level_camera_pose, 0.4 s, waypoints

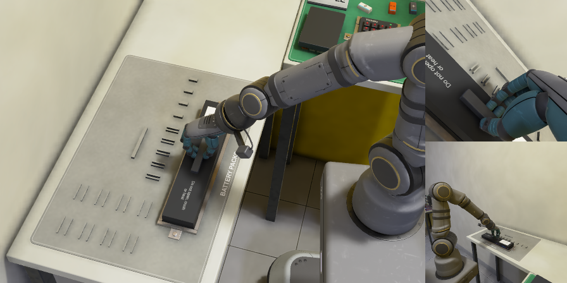R -10 1005 736, -1 100 1, -97 -2 25, 10, tips 13 29 104, 18 51 105, 4 51 105. Base. Camera 1049, 1 80 61, 100 -1 0
R497751434499600501403498525010t500500500i500500500m500500500 B500500500

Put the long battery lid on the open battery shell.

R498753434499600501403498525000t500512496i500491497m500494497
